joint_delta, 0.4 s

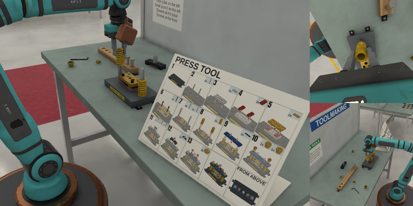R joints 16 -19 110 0 89 97, 448 -112 1026, 0 0 -100, 92 -39 0, 33. Base. Camera -460 -871 1418, 74 47 -48, 54 -84 3

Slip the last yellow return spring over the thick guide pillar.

R501499563500438500489 B500500500
